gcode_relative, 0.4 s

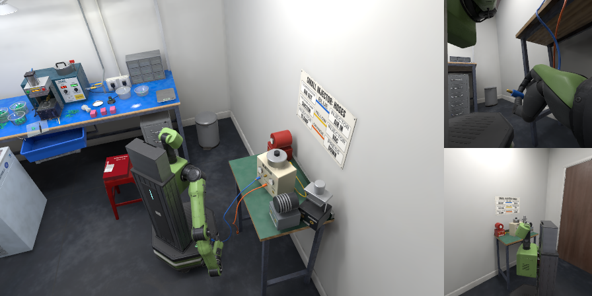R -40 -324 404, 53 73 -42, 74 -15 66, 1, tips 17 35 105, 19 57 108, 6 45 63, -10 43 56. Base. Camera -827 -1073 2131, 61 46 -65, 55 -83 -7

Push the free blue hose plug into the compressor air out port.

G91 G1 X-0.5 Y0.8 Z0.2 A0.1 B0.1 C0.1 S0.4
